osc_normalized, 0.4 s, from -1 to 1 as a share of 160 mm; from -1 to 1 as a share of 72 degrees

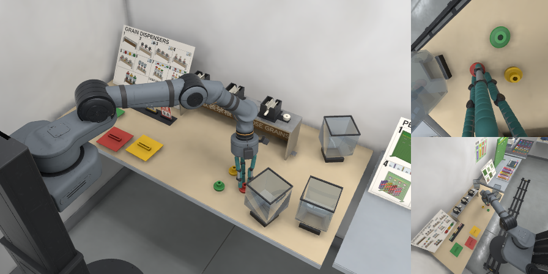R 528 -379 28, -22 -18 -96, -20 97 -14, 24. Base. Camera -335 -767 1164, 61 40 -69, 54 -84 -1

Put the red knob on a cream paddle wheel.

[0.006, 0.035, 0.131, 0.053, -0.060, 0.000, 1.00, 0.000, 0.000, 0.000]
